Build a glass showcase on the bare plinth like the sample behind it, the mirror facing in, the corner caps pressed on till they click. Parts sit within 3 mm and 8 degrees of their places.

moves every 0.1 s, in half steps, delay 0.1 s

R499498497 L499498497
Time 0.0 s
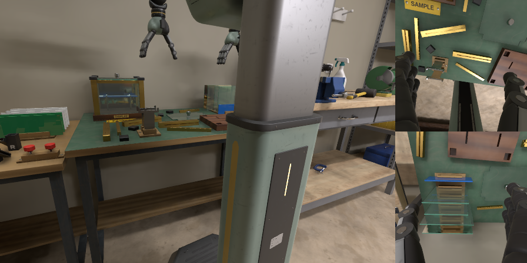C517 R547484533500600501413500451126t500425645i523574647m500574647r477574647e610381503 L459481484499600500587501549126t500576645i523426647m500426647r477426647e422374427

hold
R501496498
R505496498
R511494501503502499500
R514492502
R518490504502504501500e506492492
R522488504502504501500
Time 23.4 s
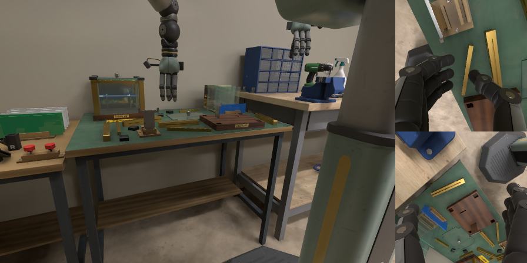C517 R614475491500600500483500401126t500425645i523574647m500574647r477574647e683385474 L472522445499600501493499600021t500520645i523481646m500482646r477481646e443415390

L427498439500454500500
L442508450499462502500
L463514467499476502500
L484510483498488499500
hold
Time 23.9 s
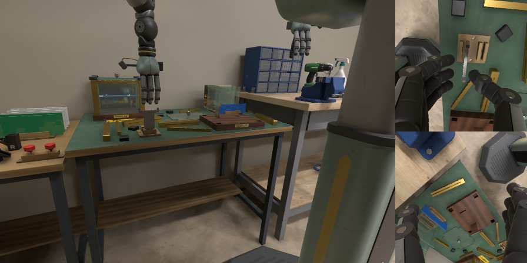C517 R614475491500600500483500401126t500425645i523574647m500574647r477574647e683385474 L457524432500600501460499592021t500520645i523481646m500482646r477481646e439417370

hold
hold
L501498498
hold
L501504503
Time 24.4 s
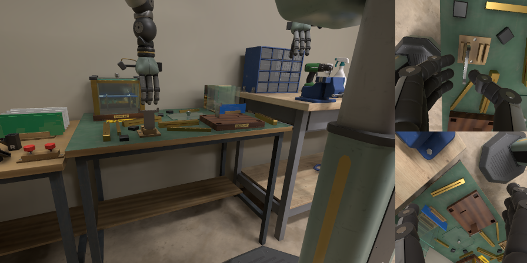C517 R614475491500600500483500401126t500425645i523574647m500574647r477574647e683385474 L457524432500600500459500591021t500520645i523481646m500482646r477481646e439417370

L499512511501502503500
L499514515
L499508511500502500500
L501512503
L502526496
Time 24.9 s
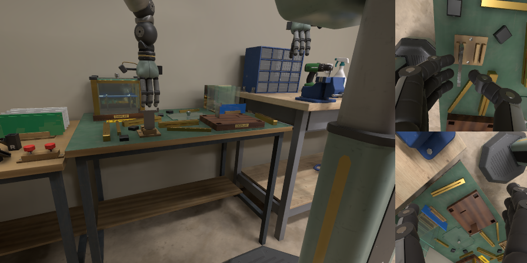C517 R614475492500600500483500401126t500425645i523574647m500574647r477574647e683385474 L456527435500600500461500592021t500520645i523481646m500482646r477481646e439418373

L502538496
L501538498e503526512
L500528500e501524503
L501514498e500512500
hold
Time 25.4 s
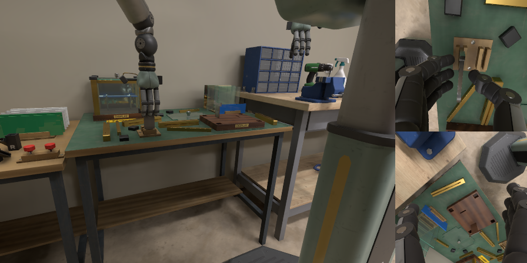C517 R614475491500600500483500401126t500425645i523574647m500574647r477574647e683385474 L456536435500600500461500592021t500520645i523481646m500482646r477481646e439423375

hold
hold
L501498498
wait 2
L503498499
hold
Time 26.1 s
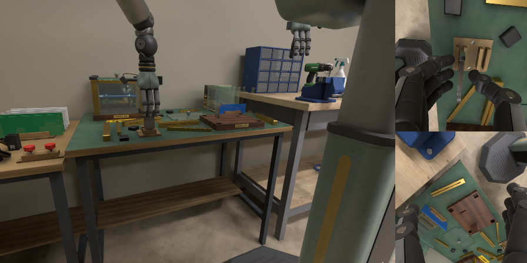C517 R614475491500600500483500401126t500425645i523574647m500574647r477574647e683385474 L456536435500600500461500592021t500520645i523481646m500482646r477481646e439423375

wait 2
L501500498t500497500i500503500m500503500r500503500
L501502498t500495500i500504500m500504500r500504500
Lm500504500r500504500
Lt500495500i500504500m500504500r500504500
Lt500495500i500504500m500504500r500504500
